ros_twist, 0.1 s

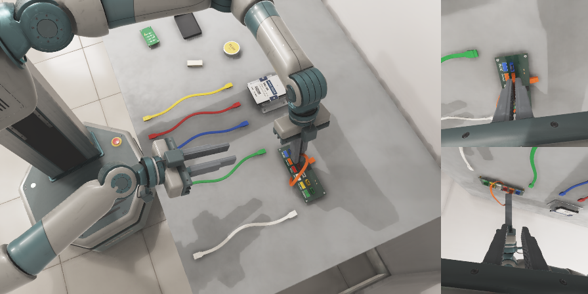R 471 457 955, 16 93 -32, -98 13 -12, 28. L 540 642 839, 25 -4 -97, 15 99 0, 5. Camera 726 291 1717, -34 20 -92, 52 85 -1

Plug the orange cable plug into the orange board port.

right_twist: {linear: {x: 0.000, y: 0.000, z: 0.000}, angular: {x: 0.00, y: 0.00, z: 0.00}}
right_gripper: {position: 0.028}
left_twist: {linear: {x: 0.000, y: 0.000, z: 0.000}, angular: {x: 0.00, y: 0.00, z: 0.00}}
left_gripper: {position: 0.020}
